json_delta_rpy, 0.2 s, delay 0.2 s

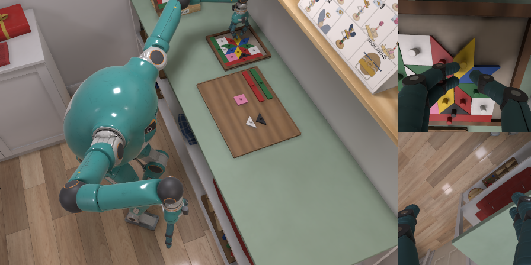R 407 -452 247, 0 0 -100, 0 100 0, 126, tips 0 -75 146, 12 74 147, -12 74 147. L 385 684 59, 0 0 -100, 82 58 0, 14, tips 0 16 145, 12 -15 147, -12 -15 147. Base. Camera 620 -884 1443, -16 54 -82, 96 26 -1

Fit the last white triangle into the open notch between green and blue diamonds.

{"left": {"position": {"x": 13.3, "y": -38.8, "z": 2.0}, "rotation": {"roll": 0.1, "pitch": -0.1, "yaw": -2.1}}}
